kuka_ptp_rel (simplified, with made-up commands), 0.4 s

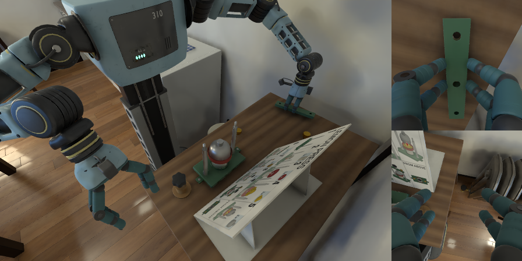R joints 11 76 -10 136 -116 77 -53, 445 -276 260, 49 10 -86, 20 -98 0, 69, tips 19 -43 131, 19 42 131, -19 43 131, -19 -42 131. L joints 58 76 -90 81 -93 59 108, 412 501 31, 0 0 -100, -22 97 0, 24, tips 19 20 130, 19 -20 130, -19 -20 130, -19 20 130. Torso joints 772. Base. Camera 655 -251 620, -56 40 -73, 64 76 -7

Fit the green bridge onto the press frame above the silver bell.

R: PTP_REL {A1 0.36, A2 -0.27, A3 -0.30, A4 -0.10, A5 -0.11, A6 0.23, A7 -0.08}
R: GRIP(69.3)
L: PTP_REL {A1 4.19, A2 4.17, A3 3.47, A4 17.25, A5 -4.41, A6 8.75, A7 -0.47}
L: GRIP(9.1)
